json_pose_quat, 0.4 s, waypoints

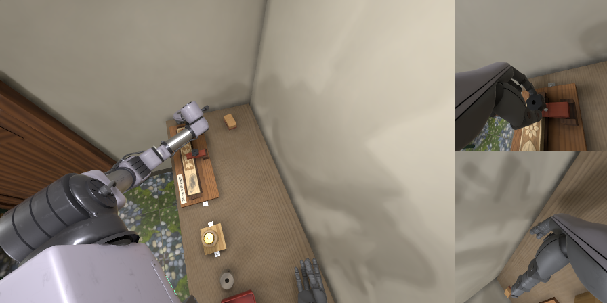R 356 -171 1001, 60 80 -8, 33 -34 -88, 96, tips 15 -12 123, 26 105 124, 5 106 125, -16 106 122, -40 102 103. L 396 607 896, 0 0 -100, 7 -100 0, 17, tips 15 -24 124, 22 -67 125, 5 -45 63, -12 -43 56, -28 -40 51. Base. Head 50 63. Camera 201 48 1651, 29 35 -89, 77 -64 0
{"right": {"position": [0.356, -0.171, 1.001], "rotation": [0.571, -0.734, 0.059, -0.363], "gripper": 0.096, "thumb": [0.015, -0.012, 0.123], "index": [0.026, 0.105, 0.124], "middle": [0.005, 0.106, 0.125], "ring": [-0.016, 0.106, 0.122], "little": [-0.040, 0.102, 0.103]}, "left": {"position": [0.396, 0.607, 0.896], "rotation": [0.000, -0.999, -0.036, 0.002], "gripper": 0.017, "thumb": [0.015, -0.024, 0.124], "index": [0.022, -0.067, 0.125], "middle": [0.005, -0.045, 0.063], "ring": [-0.012, -0.043, 0.056], "little": [-0.028, -0.040, 0.051]}, "base": [0.000, 0.000, 0.000], "head": [0.872, 1.100]}

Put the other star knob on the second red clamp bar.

{"left": {"position": [0.395, 0.607, 0.890], "rotation": [0.000, -0.999, -0.036, 0.001], "gripper": 0.002, "thumb": [0.021, -0.059, 0.111], "index": [0.019, -0.035, 0.111], "ring": [-0.012, -0.042, 0.056], "little": [-0.027, -0.040, 0.051]}, "base": [0.000, 0.000, 0.001]}
